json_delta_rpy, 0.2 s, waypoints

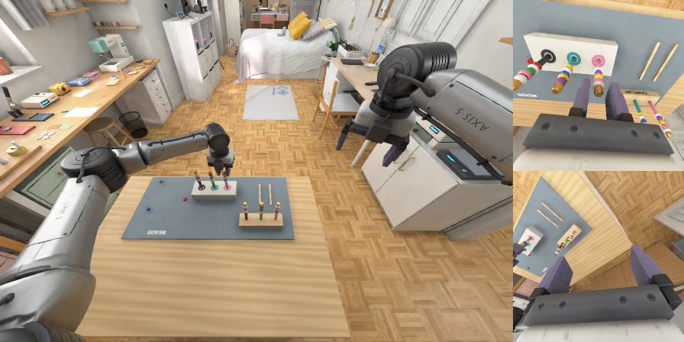R 624 -13 431, 0 0 -100, 0 -100 0, 94. L 555 406 171, 0 -1 -100, 45 -89 0, 28. Base. Camera 227 41 704, 56 35 -75, 53 -85 0

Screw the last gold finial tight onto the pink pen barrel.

{"left": {"position": {"x": 0.0, "y": 0.0, "z": 12.0}}, "base": {"forward": 0.1, "left": -0.1, "turn_left": 0.0}}
